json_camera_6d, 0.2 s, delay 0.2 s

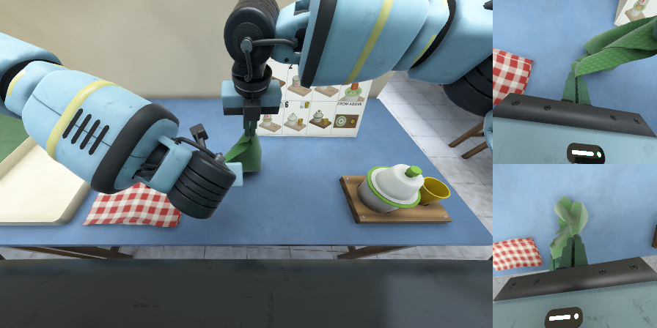R 9 -83 410, -1 50 87, 100 -3 2, 3. L -68 19 432, -4 -4 100, 100 -5 4, 2. Base. Head 0 54. Camera 494, 0 -59 -81
{"right": {"position": [0.009, -0.083, 0.410], "rotation": [-0.037, -0.866, 0.498, 0.999, -0.029, 0.023], "gripper": 0.003}, "left": {"position": [-0.068, 0.019, 0.432], "rotation": [-0.050, -0.998, -0.039, 0.998, -0.051, 0.041], "gripper": 0.002}, "base": [0.000, 0.000, 0.000], "head": [0.001, 0.942]}

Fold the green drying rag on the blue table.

{"right": {"position": [0.008, -0.083, 0.410], "rotation": [-0.037, -0.866, 0.499, 0.999, -0.030, 0.023], "gripper": 0.004}, "left": {"position": [-0.098, -0.004, 0.393], "rotation": [0.119, -0.990, 0.081, 0.990, 0.112, -0.085], "gripper": 0.000}, "base": [0.000, 0.000, 0.000], "head": [-0.001, 0.941]}
